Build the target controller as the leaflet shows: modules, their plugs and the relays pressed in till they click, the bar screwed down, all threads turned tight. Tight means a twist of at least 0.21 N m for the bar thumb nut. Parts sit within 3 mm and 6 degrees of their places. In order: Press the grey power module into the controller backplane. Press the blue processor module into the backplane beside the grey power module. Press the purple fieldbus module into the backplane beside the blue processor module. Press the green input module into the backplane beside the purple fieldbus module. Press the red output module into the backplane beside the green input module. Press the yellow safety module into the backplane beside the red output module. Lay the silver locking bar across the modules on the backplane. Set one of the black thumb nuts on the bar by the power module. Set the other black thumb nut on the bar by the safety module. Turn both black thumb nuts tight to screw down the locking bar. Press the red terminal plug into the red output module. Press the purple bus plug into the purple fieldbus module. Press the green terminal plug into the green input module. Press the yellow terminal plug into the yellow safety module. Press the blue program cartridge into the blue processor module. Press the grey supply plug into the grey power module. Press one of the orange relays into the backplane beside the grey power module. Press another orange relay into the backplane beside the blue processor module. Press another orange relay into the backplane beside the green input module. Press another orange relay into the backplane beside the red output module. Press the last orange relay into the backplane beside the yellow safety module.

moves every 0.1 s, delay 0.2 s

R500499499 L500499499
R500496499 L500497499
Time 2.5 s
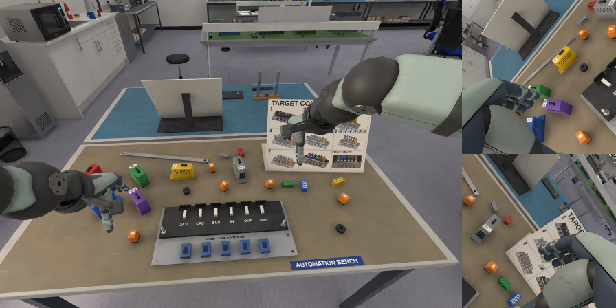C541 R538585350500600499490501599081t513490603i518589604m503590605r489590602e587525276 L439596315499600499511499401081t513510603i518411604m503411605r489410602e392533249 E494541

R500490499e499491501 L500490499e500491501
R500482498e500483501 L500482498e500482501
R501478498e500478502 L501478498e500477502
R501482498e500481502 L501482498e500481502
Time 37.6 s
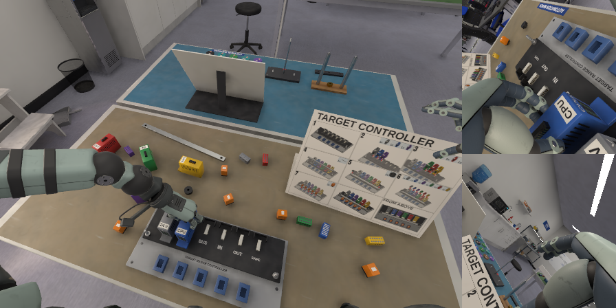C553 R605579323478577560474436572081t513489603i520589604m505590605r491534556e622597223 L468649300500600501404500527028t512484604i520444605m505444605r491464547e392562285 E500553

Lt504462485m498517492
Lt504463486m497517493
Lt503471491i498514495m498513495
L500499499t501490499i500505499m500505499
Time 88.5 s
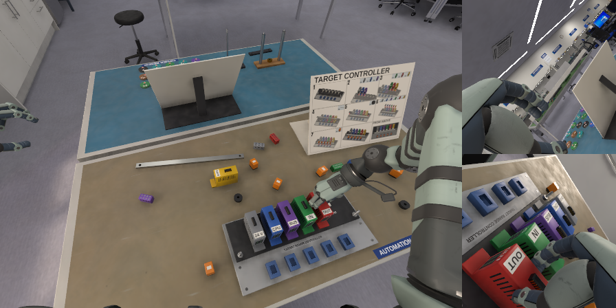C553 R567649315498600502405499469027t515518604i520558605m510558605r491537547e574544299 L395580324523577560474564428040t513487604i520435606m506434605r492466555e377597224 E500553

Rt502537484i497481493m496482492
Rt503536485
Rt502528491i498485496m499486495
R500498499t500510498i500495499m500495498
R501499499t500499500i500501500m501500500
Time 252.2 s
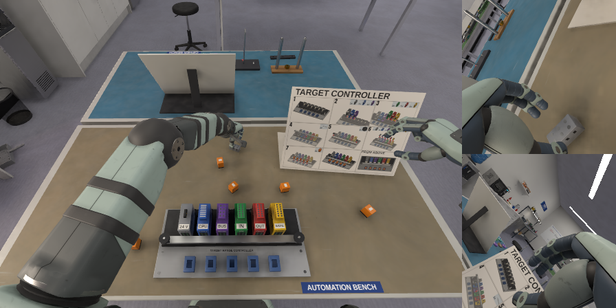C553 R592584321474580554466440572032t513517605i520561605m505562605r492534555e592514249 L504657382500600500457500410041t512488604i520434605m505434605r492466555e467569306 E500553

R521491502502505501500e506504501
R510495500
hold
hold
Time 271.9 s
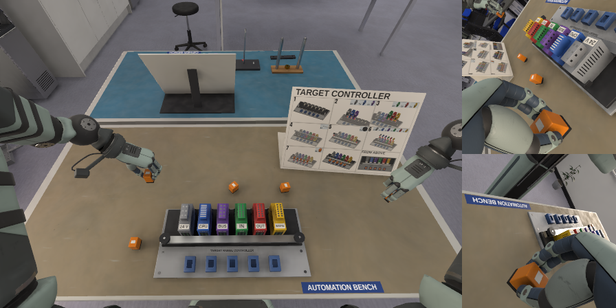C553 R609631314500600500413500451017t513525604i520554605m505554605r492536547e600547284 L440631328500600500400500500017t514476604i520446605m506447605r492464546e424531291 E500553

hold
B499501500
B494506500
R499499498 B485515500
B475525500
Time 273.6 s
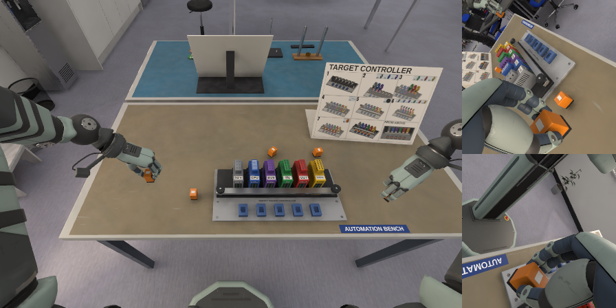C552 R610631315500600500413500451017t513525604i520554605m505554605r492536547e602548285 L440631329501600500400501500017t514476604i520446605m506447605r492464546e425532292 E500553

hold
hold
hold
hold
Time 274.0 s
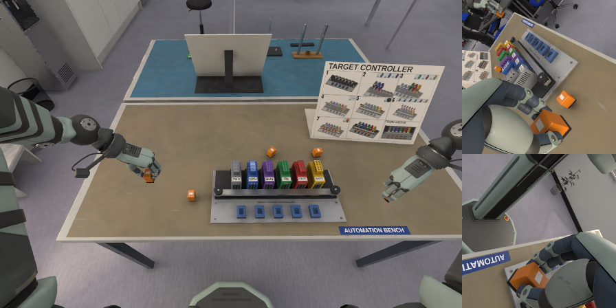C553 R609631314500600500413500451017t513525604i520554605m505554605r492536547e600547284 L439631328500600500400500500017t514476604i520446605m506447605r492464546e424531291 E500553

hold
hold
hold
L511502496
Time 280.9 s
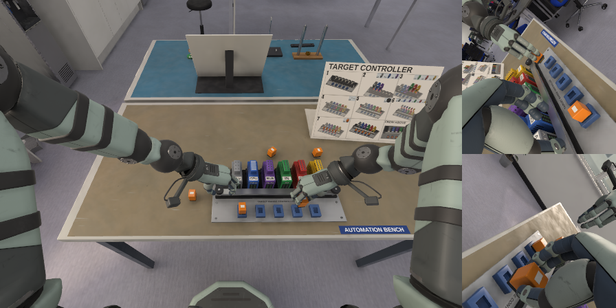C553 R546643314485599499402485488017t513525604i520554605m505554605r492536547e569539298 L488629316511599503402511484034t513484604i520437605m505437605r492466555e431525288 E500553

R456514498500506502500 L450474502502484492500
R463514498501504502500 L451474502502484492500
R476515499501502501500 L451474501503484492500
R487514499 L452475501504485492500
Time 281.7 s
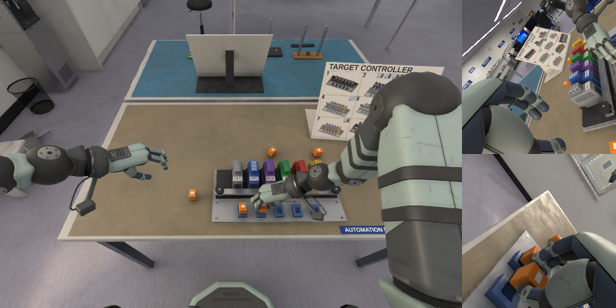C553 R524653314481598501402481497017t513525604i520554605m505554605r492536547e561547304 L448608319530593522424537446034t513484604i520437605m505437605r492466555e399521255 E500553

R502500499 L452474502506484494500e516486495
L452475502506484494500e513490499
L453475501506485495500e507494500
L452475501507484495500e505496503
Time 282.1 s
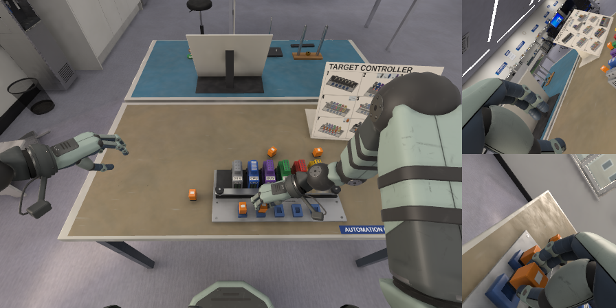C553 R524653314481598501402481497017t513525604i520554605m505554605r492536547e560547304 L425596321531587538445549433034t513484604i520437605m505437605r492466555e404515250 E500553

L454475501507484495500e501499501
L455475501507484495500e498501497
L460477501507487496500e497502496
R501499499 L466481501506489497500e497503499
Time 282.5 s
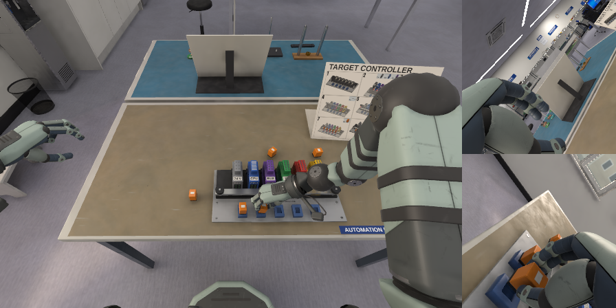C553 R524653314481598501402481497017t513525604i520554605m505554605r492536547e561548304 L406585323526580553464559428034t513484604i520437605m505437605r492466555e405514249 E500553

L474485501504492498500e497502500
L481489500503494499500e497501500
L490494499
L497497499
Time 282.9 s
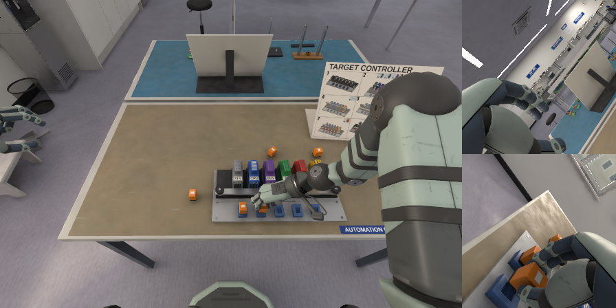C553 R524653314481598501402482497017t513525604i520554605m505554605r492536547e561547304 L396580323523577560473564428034t513484604i520437605m505437605r492466555e404515249 E500553

hold
L502499499
hold
hold
R502500499 L502500499
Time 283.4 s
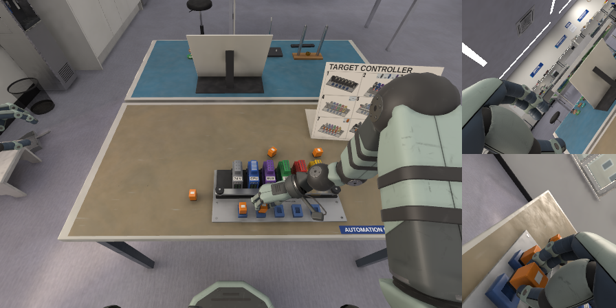C553 R524653314481598501402481497017t513525604i520554605m505554605r492536547e561548304 L395580324522577560474564428034t513484604i520437605m505437605r492466555e404515248 E500553

R503500499 L503500499
Rt501514496i499491497m500491496
hold
hold
R500504501499502500500
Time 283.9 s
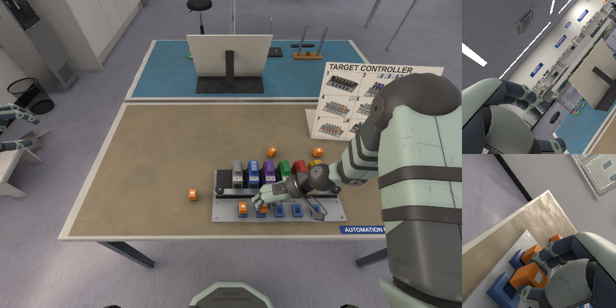C553 R525653314481598501402481497017t513524604i520554605m506554605r492536547e561548304 L395580324522577560474564428034t513484604i520437605m505437605r492466555e404515249 E500553

R500508503499503499500
R501509503499502499500
R501506500
R502503499500500499500
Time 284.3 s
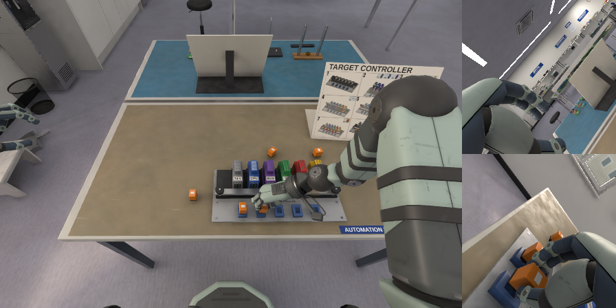C553 R524656315483598501402483500017t513524604i520553605m506553605r492536547e561550304 L395580324522577560474564428034t513484604i520437605m505437605r492466555e404515249 E500553

R502501499500500497500t502516496i499493498
R499501499500500492500
R496502499500500487500 L501499499
R496502499500500490500
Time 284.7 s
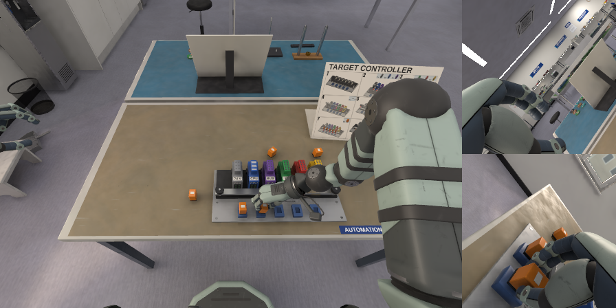C553 R524657315487599500401487500017t513524605i520553605m506553604r492536547e558549304 L395580324522577560474564428034t513484604i520437605m505437605r492466555e404515249 E500553

R499502499
hold
hold
R500508499499500497500t503531487i497486495m499486494
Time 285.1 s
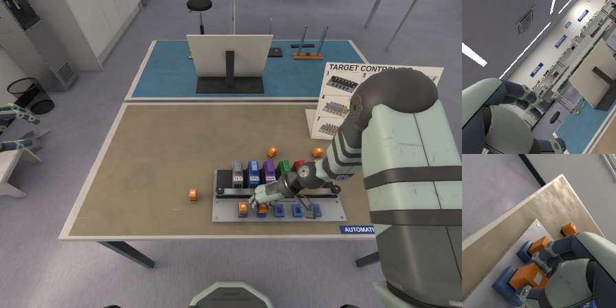C553 R524657315496600500400496500017t513523605i520553605m506553604r492536547e553546304 L395580324522577560474564428034t513484604i520437605m505437605r492466555e405515249 E500553

R499513498499499494500t507546470i496477489m498478487r500500501
R500514498499499495500t509551461i496473486m498474484
R501514498t509551459r500501500
hold
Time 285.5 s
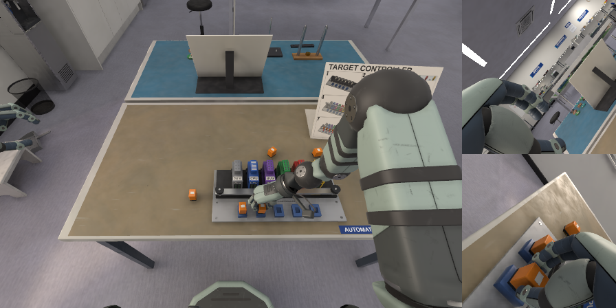C553 R523659315501600500400501499015t513524604i519552604m506552604r492536548e549546304 L395580324522577560474564428034t513484604i520437605m505437605r492466555e404515249 E500553

hold
Rr500500499
hold
Rt509549463i497474487m499476486
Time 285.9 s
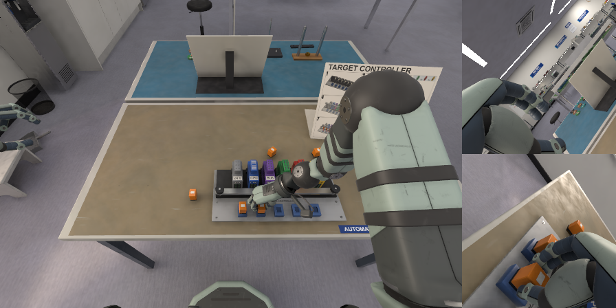C552 R523659316501600500400501499015t513525604i519552604m505552603r492537547e549547305 L395580324522577560474564428034t513484604i520437605m505437605r492466555e404515250 E500553

R501506499t507545470i498478490m499479489
R501500499500501500500t506542475i498480492m499481491
R500498499t505540478i498481493m499482492
R500497499t505538480i499482493m498482492
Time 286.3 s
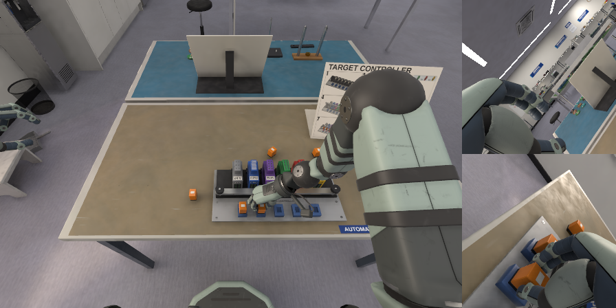C553 R523658315501600499400501499015t513525604i518553604m506552604r492536547e549546304 L395580324522577560474564428034t513484604i520437605m505437605r492466555e404515249 E500553

Rt504536481i498483493m498483492
Rt504536482
Rt504535483i498484494m497484492
hold
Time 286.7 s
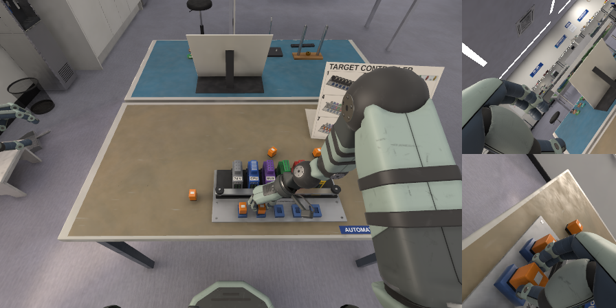C553 R523658315501600499400501500016t514524604i519553605m508552605r492536547e549545303 L395580324522577560474564428034t513484604i520437605m505437605r492466555e404515248 E500553

Rt502527489i499488496m497488494
Rt500510498i499496499m499496499
R501499499500501500500t500499500i499500500m501500500
Ri499501500m501501500
Ri500501500
Rt500500499i500501500m500501500
R501498500t500498500i500503500m501503500
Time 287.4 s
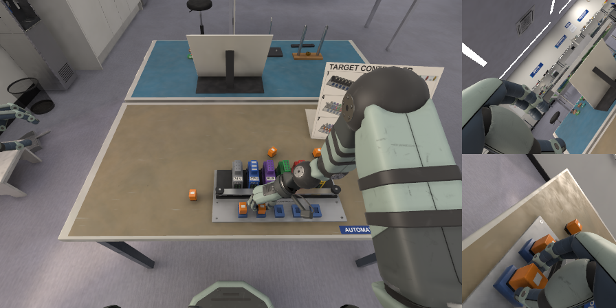C553 R523658315501600499400501501021t513521605i519554605m508554605r492536547e550545303 L395580324522577560474564428034t513484604i520437605m505437605r492466555e404515249 E500553

R500488500t500494500i500507500m500507500r500499502
R497477499t500493500i500509500m499508500r500498505
R486471502t499496500r500498506
R473471505i500502500r500498505
R461480509i501500500m499501500r500499504
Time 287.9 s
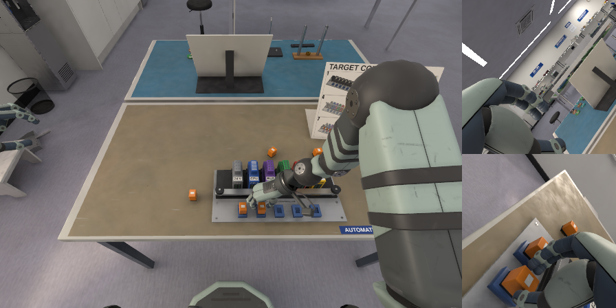C553 R521650315501600499400501501034t513515605i519563605m508562605r492534551e547539300 L395580324522577560474564428034t513484604i520437605m505437605r492466555e404515249 E500553

R454490511t500499500i501501500m498501500
R451497512500500501500t500496500i500504500m498505500e486504500
R450499511i500505500e493507503
R452499511i500503500r500500501e496510505
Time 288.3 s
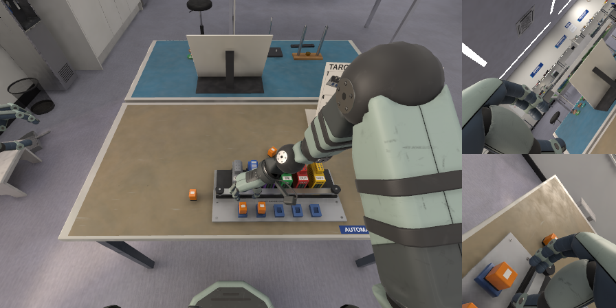C553 R503645320501600499400501501037t513514605i520564605m506564605r492533555e539536297 L395580324522577560474564428034t513484604i520437605m505437605r492466555e405515249 E500553

R451499511501500501500e493514506
R452500511e491517507
R452501511e490521508
R459506509e490523508
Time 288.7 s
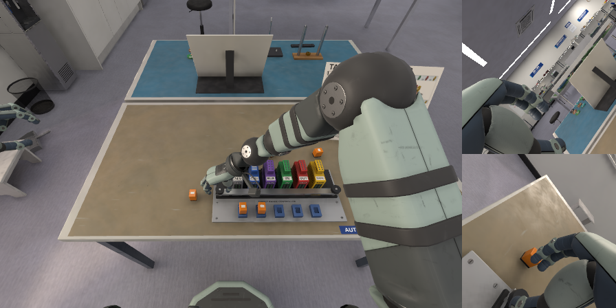C553 R482645325500600500400500501043t512511605i520567605m505568605r492533556e536541299 L395580324522577560474564428034t513484604i520437605m505437605r492466555e405515249 E500553

R468511507e491526509
R480516504e493525508
R492517501
R499511500
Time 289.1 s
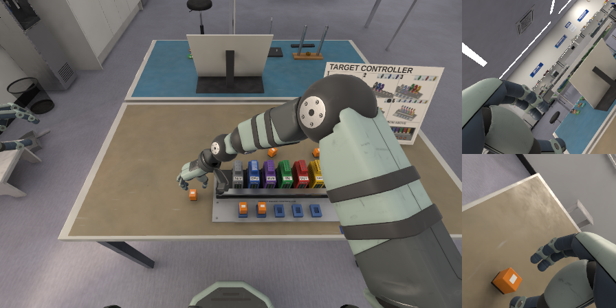C553 R468649328500600499400500501043t512511605i520567605m505568605r492533556e533550302 L395580324522577560474564428034t513484604i520437605m505437605r492466555e405515249 E500553

hold
hold
hold
R500511498501499500500t500504500i500496500m500497500e501511503
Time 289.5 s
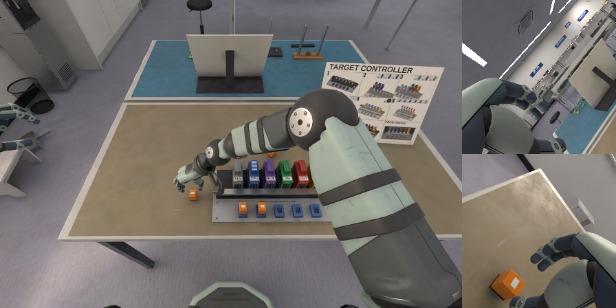C553 R467652329500600500400500501043t512511605i520567605m505568605r492533556e532553303 L395580324522577560474564428034t513484604i520437605m505437605r492466555e405515249 E500553

R499522498t500506500i500495500m500495500e502523507
R500526498500499500500i500495500m500495500
R501521499t500505500i500495500m500495500
R501511499t500504500i500495500m500495500
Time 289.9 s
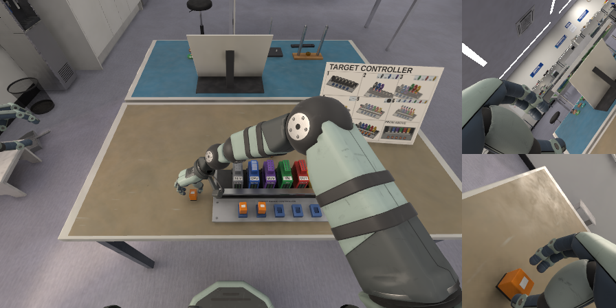C553 R467660328500600500400500500035t513516605i520563605m505564605r492533556e533560305 L395580324522577560474564428034t513484604i520437605m505437605r492466555e405515249 E500553

Rt500504500i500495500m500495500
R501499499t500504500i500495500m500495500
Rt500504500i500495500m500495500
Rt500505500i500495500m500495500
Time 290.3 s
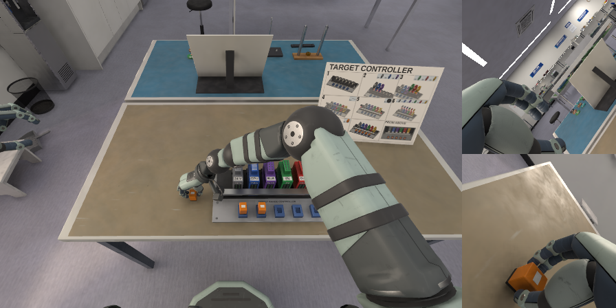C553 R467663328500600500400500500023t513521605i520556605m505557605r492533556e532562305 L395580324522577560474564428034t513484604i520437605m505437605r492466555e405515249 E500553

Rt500505500i500494500m500495500
Rt500501500i500499500m500499500
Rt500507498i499496499m500498499r500500499
Rt501514495i499494497m500495497r500500498
Rt502519494i499491497m500492497r500500497
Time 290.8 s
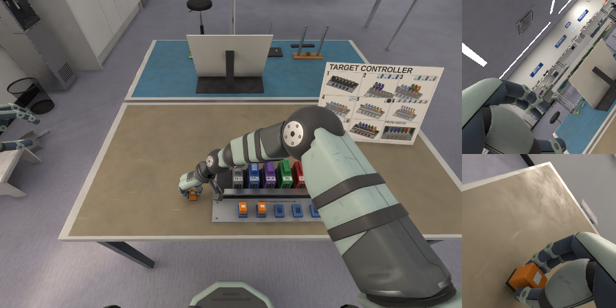C553 R467662328500600500400500500020t513522605i520554606m505554606r492533556e532562305 L395580324522577560474564428034t513484604i520437605m505437605r492466555e405515249 E500553

R501497499t502517495
R501486499t502517495i498491497m499492497r500500498
R501472498r500500498
R505460498r500500498
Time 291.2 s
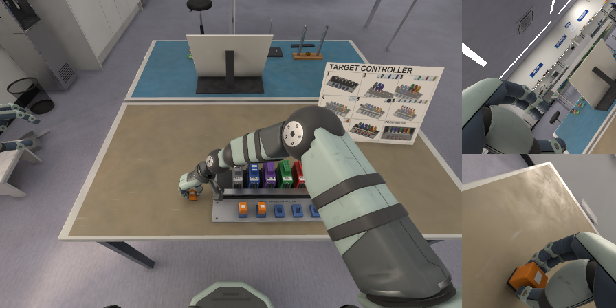C553 R467662328500600500400500500017t513524604i521553605m506554605r492533553e533561305 L395580324522577560474564428034t513484604i520437605m505437605r492466555e405515248 E500553

R512454496500500501500
R527458494500500502500r500500498
R541470491500500502500
R551484490500500502500
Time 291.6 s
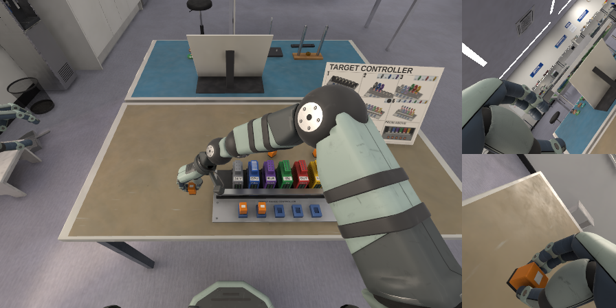C553 R470646328499600501400499500017t512524604i519553605m505554605r492533551e539545302 L395580324522577560474564428034t513484604i520437605m505437605r492466555e405515249 E500553

R555494490500500503500r500501498
R555500489500500504500
R556500489500500504500e546496495
R556500489500500504500e547498493
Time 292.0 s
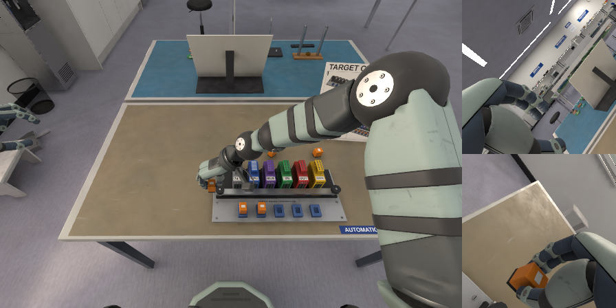C553 R490640324496600501400496500017t512524604i519553605m505554605r492534549e555538299 L395580324522577560474564428034t513484604i520437605m505437605r492466555e405515249 E500553

R555500489500501504500r500501499
R556500488500501504500
R555501489500500503500
R555504489500500503500
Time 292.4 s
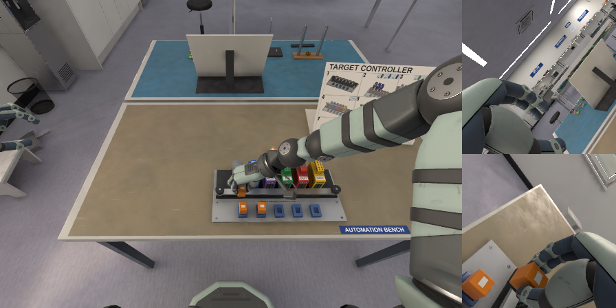C553 R513640320489599501401489501017t512524604i519553605m505554605r492535547e574537295 L395580324522577560474564428034t513484604i520437605m505437605r492466555e404515249 E500553

R552510489
R541520492500500502500
R527528495
R514529497
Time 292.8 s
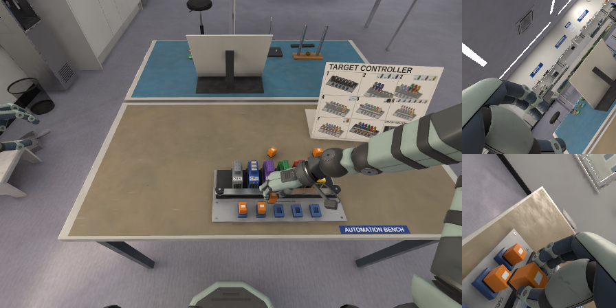C553 R534643316485599502401485501017t512524604i519553605m505554605r492535547e587540291 L395580324522577560474564428034t513484604i520437605m505437605r492466555e404515249 E500553

R505523499
R501513499
hold
hold
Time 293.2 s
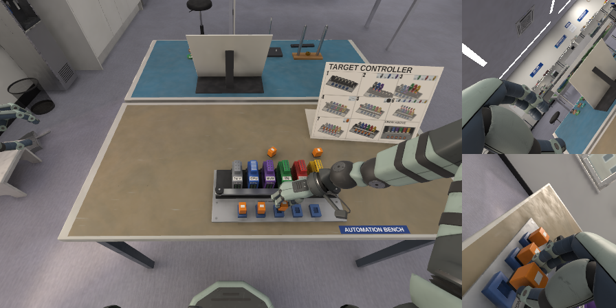C553 R539654315484599501401484501017t512524604i519553605m505554605r492535547e589548294 L395580324522577560474564428034t513484604i520437605m505437605r492466555e404515248 E500553

R500499499
hold
hold
hold
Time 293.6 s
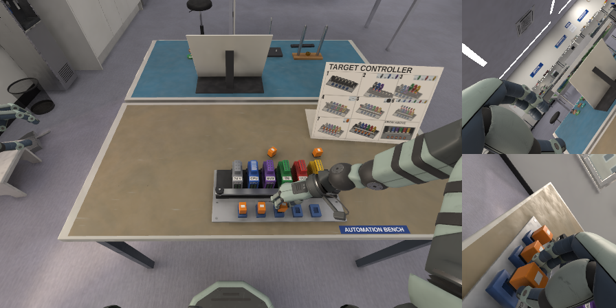C553 R539654315485599501401485501017t512524604i519553605m505554605r492535547e589548294 L395580324522577560474564428034t513484604i520437605m505437605r492466555e404515249 E500553

R500499500
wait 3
R500503499500501499500
R500507498
R501508498499501499500
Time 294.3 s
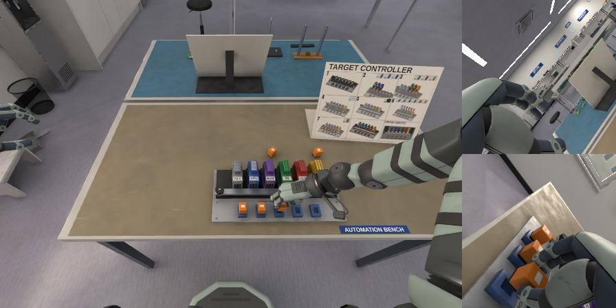C553 R539654315485599501401485501017t512524604i519553605m505554605r492535547e589548294 L395580324522577560474564428034t513484604i520437605m505437605r492466555e404515249 E500553

R501506499
R502503499500500499500
R502502499500500497500
R498502499500500492500
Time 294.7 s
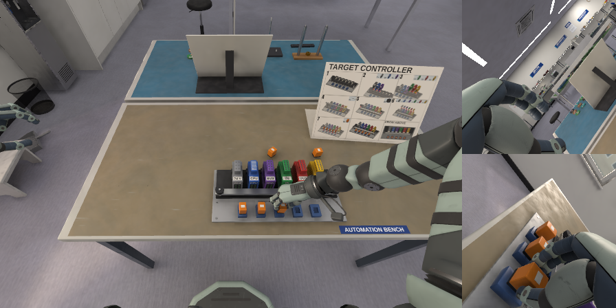C553 R539657315486599501401486502017t512524604i519553605m505553605r492535547e588550295 L395580324522577560474564428034t513484604i520437605m505437605r492466555e404515249 E500553

R495502499500500487500
R497502499500500490500
R499502499
R501502499
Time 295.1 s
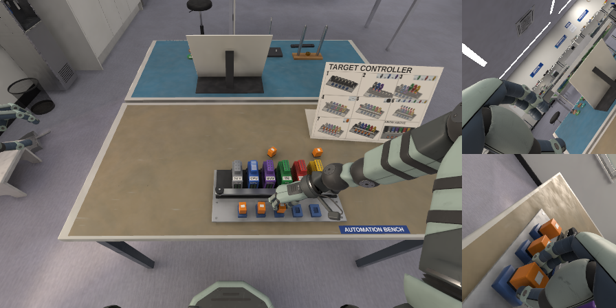C553 R538657315498600501400498502017t513524604i519553605m505553605r492535547e581545297 L395580324522577560474564428034t513484604i520437605m505437605r492466555e404515249 E500553

hold
hold
Rt501517495r500501500
R501503499t501523492i499489497m500490496
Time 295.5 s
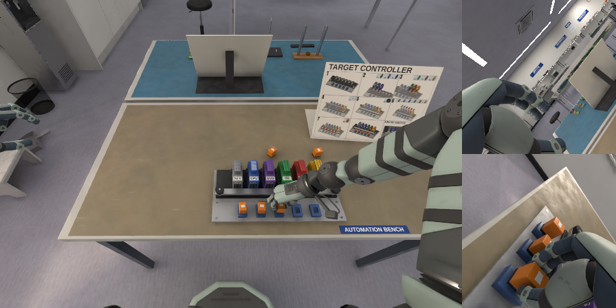C553 R538657315499600501400499502017t512524604i519553605m505553605r492536547e581545297 L395580324522577560474564428034t513484604i520437605m505437605r492466555e404515249 E500553

R502508498501500500500t505539479i497480491m499481490r500500501
R502513497501499500500t509550462i496471485m499474483
R503515497t510550461i497471484m497474483
R503515497i500471484m497475484
Rt511550460r500501499
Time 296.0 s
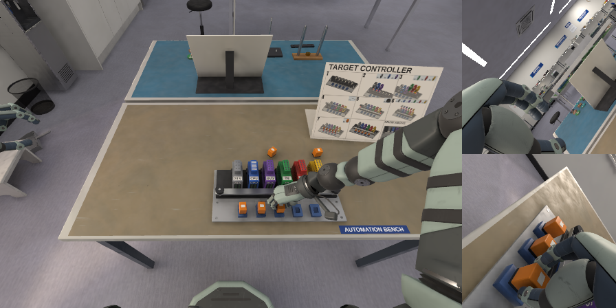C552 R538659316499600502400499501015t511525604i518552605m506552604r492536548e581547299 L395580324522577560474564428034t513484604i520437605m505437605r492466555e404515250 E500553

hold
hold
R503512498
R503511498t510548464i497473486m498476486
R501506498500500500500t508544471i498476489m498479489
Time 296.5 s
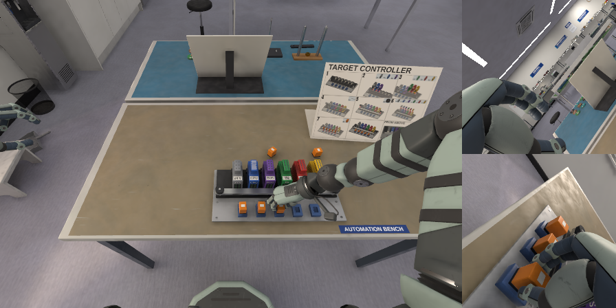C552 R538659316499600503400499501015t512524604i518551605m506552603r492537547e581547299 L395580324522577560474564428034t513484604i520437605m505437605r492466555e404515250 E500553

R500501499t507541476i498479491m498481491
R500498499t506539478i498480491m498482491
R500497499501500500500t506537481i499481492m497483492
Rt505536482i498482492m496484492
Rt504535483i497483493
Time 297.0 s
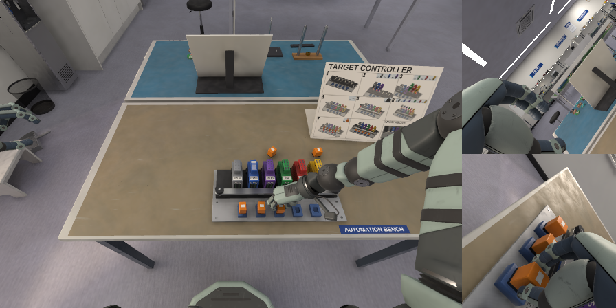C553 R538658315499600503400499501015t513524604i520552605m507553604r492537547e581546297 L395580324522577560474564428034t513484604i520437605m505437605r492466555e404515248 E500553

Rt504535483
Rt504534484m499485493
Rt503526490i498487495m498489495
R500499498t500510498i499496499m499496499
